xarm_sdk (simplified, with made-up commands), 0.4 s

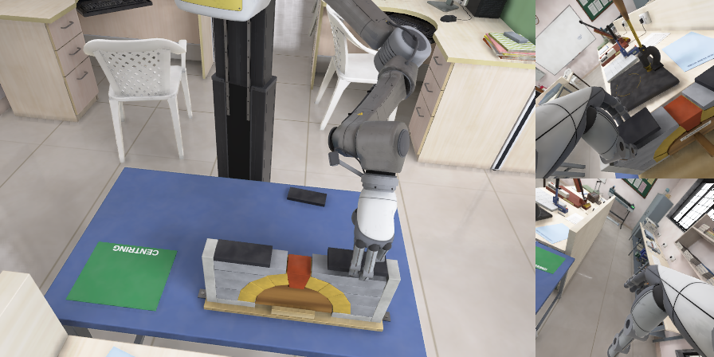R 488 -375 496, 0 0 -100, 100 0 0, 104, tips 9 -10 133, 25 112 135, 7 113 135, -11 113 131. L 644 610 199, 1 1 -100, -96 -27 -2, 43, tips 13 -18 134, 26 -78 135, 7 -78 135, -11 -47 60. Base. Camera 1141 606 799, -70 -27 -66, -39 92 4
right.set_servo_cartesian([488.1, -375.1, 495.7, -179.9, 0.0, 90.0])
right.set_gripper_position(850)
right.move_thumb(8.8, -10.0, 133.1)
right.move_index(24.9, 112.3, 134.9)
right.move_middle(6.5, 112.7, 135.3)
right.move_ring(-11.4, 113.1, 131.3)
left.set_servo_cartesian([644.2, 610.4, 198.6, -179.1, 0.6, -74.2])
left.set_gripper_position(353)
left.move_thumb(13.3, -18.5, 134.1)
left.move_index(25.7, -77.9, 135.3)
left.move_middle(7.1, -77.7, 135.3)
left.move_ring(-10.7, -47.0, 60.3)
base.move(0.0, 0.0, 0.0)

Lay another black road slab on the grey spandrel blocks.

right.set_servo_cartesian([488.4, -375.2, 495.5, -179.8, 0.0, 90.0])
left.set_servo_cartesian([643.6, 612.5, 188.7, -178.2, 1.0, -73.9])
left.set_gripper_position(231)
left.move_thumb(14.1, -32.0, 132.3)
left.move_index(25.3, -71.1, 134.1)
left.move_middle(6.8, -70.6, 133.2)
base.move(0.1, 0.0, 0.0)
